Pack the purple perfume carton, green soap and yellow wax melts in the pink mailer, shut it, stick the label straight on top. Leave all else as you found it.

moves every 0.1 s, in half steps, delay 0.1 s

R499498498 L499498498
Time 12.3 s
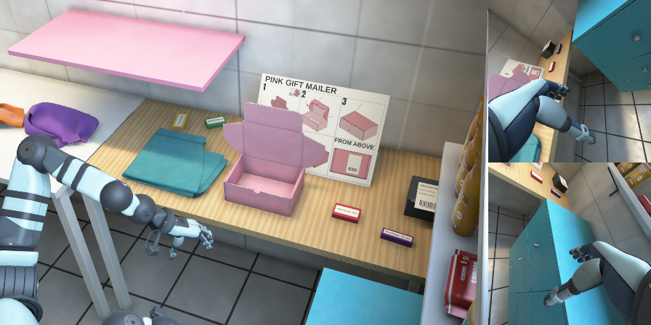C542 R485723360500600501594500533081t513490603i518589604m503590605r489590602e445664288 L460744446500600501406501467081t513510603i518411604m503411605r489410602e377677464

E510503
R499500498 E535512
E568523
E598534
E616540
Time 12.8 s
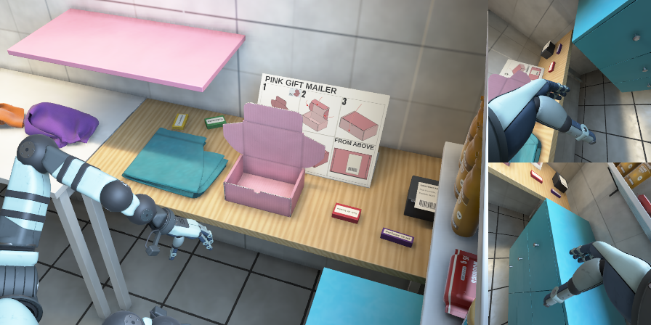C542 R485723360500600500594500533081t513490603i518589604m503590605r489590602e445664288 L460744446500600501406501467081t513510603i518411604m503411605r489410602e377677464

E615540
E596533
E563521
hold
hold
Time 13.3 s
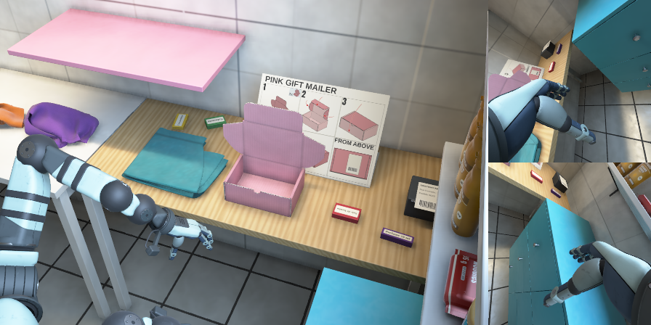C542 R485723360500600500594500533081t513490603i518589604m503590605r489590602e445664288 L460744446500600501406501467081t513510603i518411604m503411605r489410602e377677464

hold
hold
hold
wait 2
B503499504
B509498513
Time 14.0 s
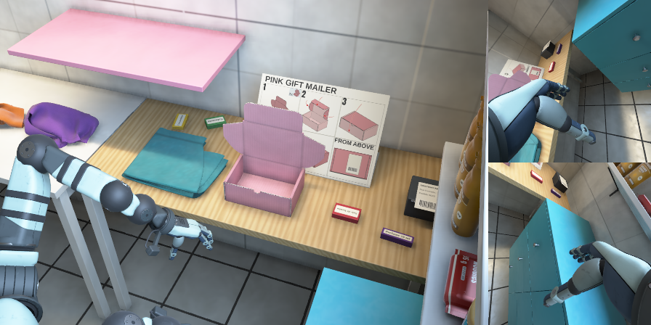C542 R485723360500600500594500533081t513490603i518589604m503590605r489590602e445664288 L460744446500600501406501467081t513510603i518411604m503411605r489410602e377677464

L500500500 B516496524
B523495534
B530493544
B536492553
B541492561
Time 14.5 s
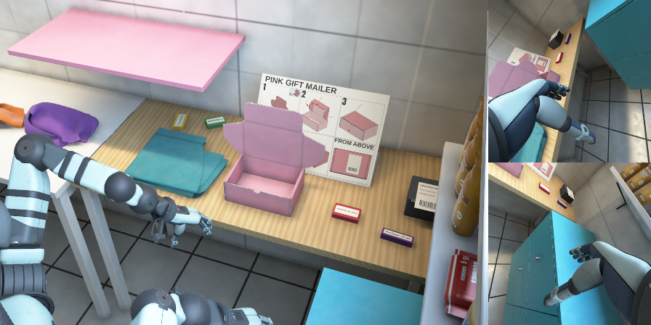C542 R495723376500600500590500545081t513490603i518589604m503590605r489590602e462664298 L460744459500600501411501455081t513510603i518411604m503411605r489410602e376677465

R497498499 B545491567
B548490572
B551490576
B553490578
B553490578
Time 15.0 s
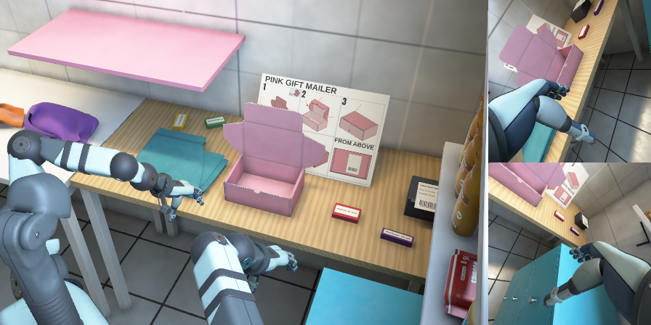C542 R509723415500600501574500567081t513490603i518589604m503590605r489590602e497664329 L453744485500600501426501433081t513510603i518411604m503411605r489410602e370677469

B552490577
B550491574
B547491569
B544491565
B539492558
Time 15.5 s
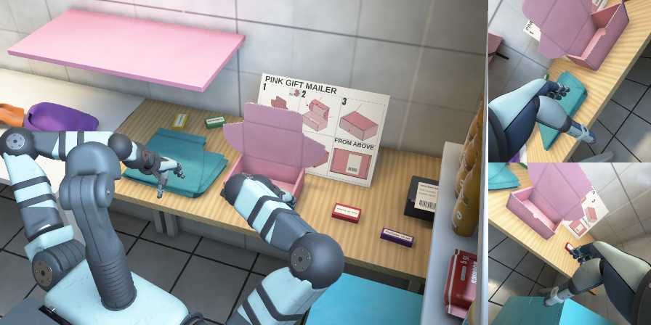C542 R513723458500600500553500585081t513490603i518589604m503590605r489590602e525664373 L439744510500600501448501415081t513510603i518411604m503411605r489410602e364677471

B533493549
B527494540
B520495530
B513497520
B506499509
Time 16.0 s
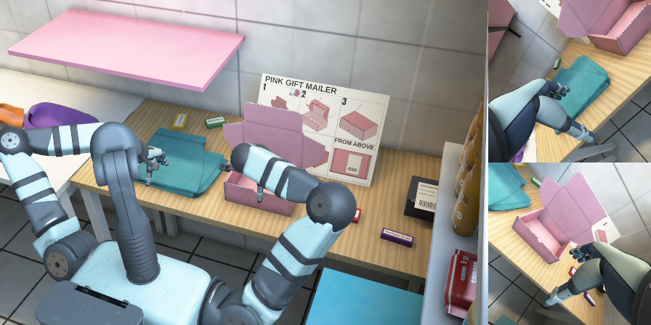C542 R509723481500600500539500592081t513490603i518589604m503590605r489590602e535664403 L429744521500600501461500408081t513510603i518411604m503411605r489410602e360677471

hold
hold
hold
hold
E499500
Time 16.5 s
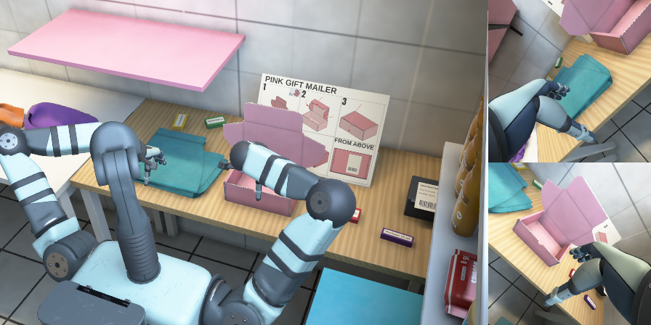C542 R508723483500600500538500593081t513490603i518589604m503590605r489590602e536664406 L427744522500600501463501407081t513510603i518411604m503411605r489410602e359677471

E486502
E459505
E425509
E398513
E387514
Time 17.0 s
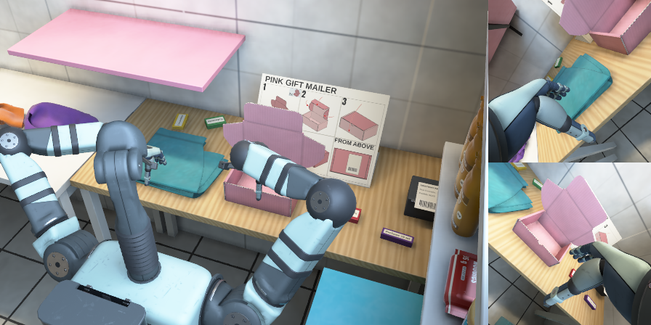C542 R509723483500600500538500593081t513490603i518589604m503590605r489590602e536664406 L427744522500600501463501407081t513510603i518411604m503411605r489410602e359677471

E396513
E423509
hold
hold
hold
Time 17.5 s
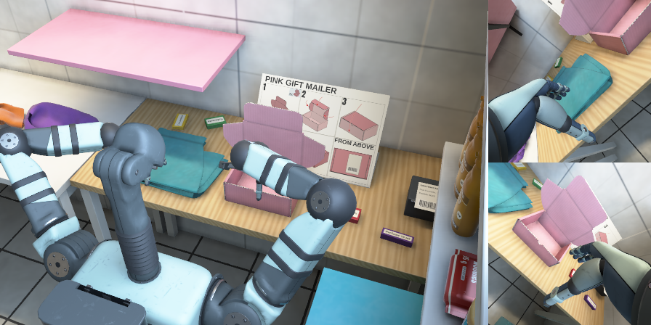C542 R509723483500600500538500593081t513490603i518589604m503590605r489590602e536664406 L427744522500600501463501407081t513510603i518411604m503411605r489410602e359677471

hold
hold
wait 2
R493520492500498494500
R484540487502494488500
R481546486505492485500
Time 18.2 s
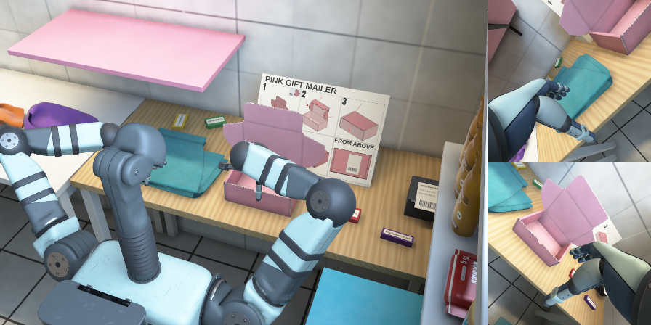C542 R508725483502600500537499593081t513490603i518589604m503590605r489590602e535664407 L427744522500600501463501407081t513510603i518411604m503411605r489410602e359677471

R486540486505490485500
R491524489503492492500
hold
R501500497502500499500
hold
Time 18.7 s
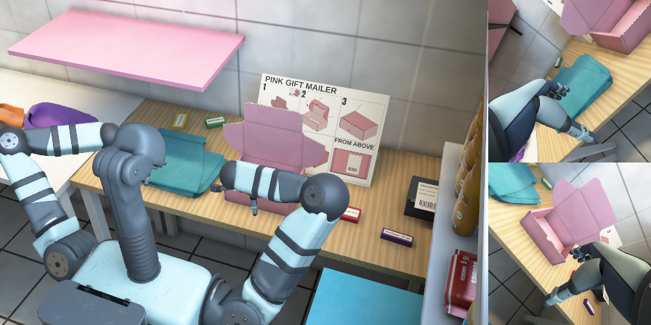C542 R505733481511599504531493595081t513490603i518589604m503590605r489590602e533664410 L427744522500600501463501407081t513510603i518411604m503411605r489410602e359677471

R501498497500500500500
hold
B503505500
B508513500
B515522500
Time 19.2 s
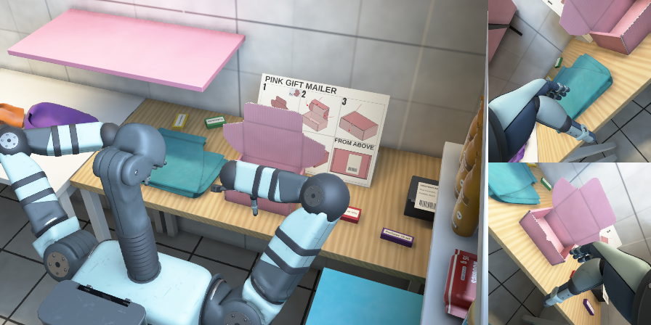C542 R505733481511599504531493595081t513490603i518589604m503590605r489590602e533664410 L427743522500600501463501407081t513510603i518411604m503411605r489410602e359677472

B521530500
B525538500
R496500501 B529544501
B532549501
B534552500
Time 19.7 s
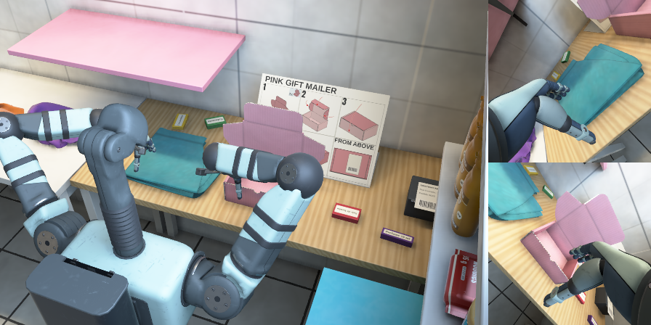C542 R493733499511599504531493595081t513490603i518589604m503590605r489590602e521664428 L415744540500600501463501407081t513510603i518411604m503411605r489410602e347677490

B536555500
B537555500
B536554500
B534552501
B531547501
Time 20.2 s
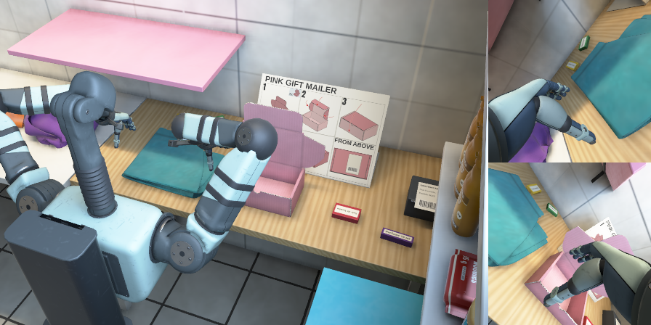C542 R472733529511599504531493595081t513490603i518589604m503590605r489590602e500664457 L394744570500600501463500407081t513510603i518411604m503411605r489410602e326677519

B528542500
B523535500
B518528500
B512519500
B507510500
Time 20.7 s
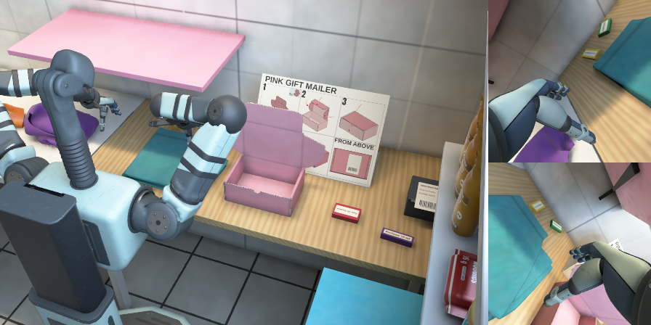C542 R457733550511599504531493595081t513490603i518589604m503590605r489590602e486664478 L379744591500600500463500407081t513510603i518411604m503411605r489410602e312677540

hold
hold
hold
hold
hold
